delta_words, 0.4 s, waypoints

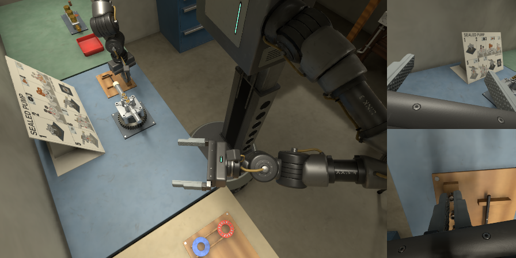R -312 827 810, 0 100 0, -75 0 -66, 9. L -30 564 256, -99 7 8, 8 5 100, 110. Base. Camera 868, 1 84 54, 100 -1 0

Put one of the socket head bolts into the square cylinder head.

R right 23 up 111 near 52 ccw 9 close 9 L right 0 B500500500
